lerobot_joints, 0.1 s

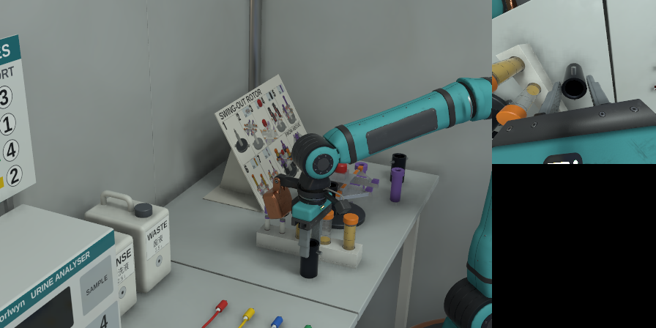R joints -51 -9 114 0 75 49, 375 383 916, 0 0 -100, -2 100 0, 47. Camera -252 1646 1730, 49 -77 -40, -84 -54 1
{"j1.pos": -50.7, "j2.pos": -9.0, "j3.pos": 113.6, "j4.pos": 0.0, "j5.pos": 75.4, "j6.pos": 49.3, "grip.pos": 43}

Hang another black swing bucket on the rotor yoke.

{"j1.pos": -50.7, "j2.pos": -9.0, "j3.pos": 113.6, "j4.pos": 0.0, "j5.pos": 75.4, "j6.pos": 49.3, "grip.pos": 30}
